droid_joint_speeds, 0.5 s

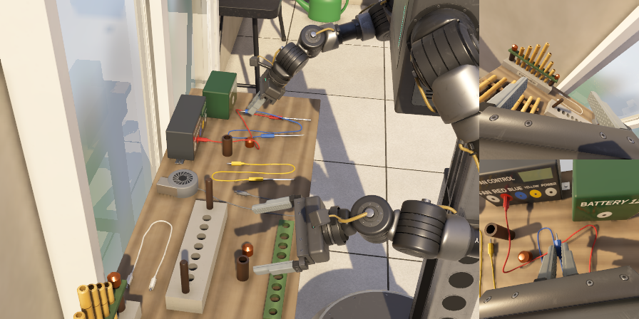R joints 2 39 -22 96 -30 -43 -123, 486 -358 72, 54 8 -84, 14 -99 0, 11. L joints -38 27 46 138 -39 -22 -100, 370 477 354, 94 1 -34, 14 -92 35, 110. Torso joints 945. Base. Camera 288 1345 1221, 11 -78 -62, -99 -14 0

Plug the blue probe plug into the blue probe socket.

[0.32, -0.35, -0.14, -0.23, 0.17, -0.35, -0.04, 1.00, 0.00, 0.00, 0.00, 0.00, 0.00, 0.00, 0.00, 0.00, 0.001, 0.000, 0.000, 0.000]
